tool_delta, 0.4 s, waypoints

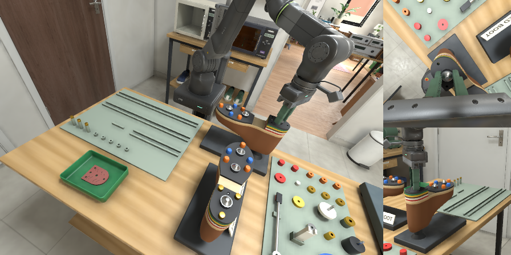R 358 320 454, 0 100 0, -84 0 -54, 22. Base. Camera 541, 10 66 74, 99 -15 0

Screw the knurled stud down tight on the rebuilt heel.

R499500501499499576478 B500500500
